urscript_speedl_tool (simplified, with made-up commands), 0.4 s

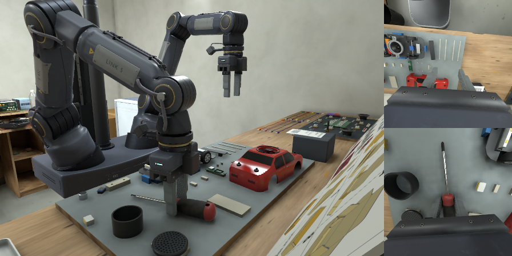R -33 268 458, 0 100 0, 45 0 89, 32. L 136 80 851, 0 100 0, 66 0 75, 52. Base. Camera 298, 0 23 97, 100 1 0

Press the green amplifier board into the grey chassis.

right: speedl(in_tool([0.000, -0.002, -0.008, 0.00, 0.00, 0.00]), a=5)
right: rq_move(155)
left: speedl(in_tool([-0.002, -0.007, 0.004, 0.00, 0.00, 0.05]), a=5)
left: rq_move(135)
set_base([0.000, 0.000, 0.000])
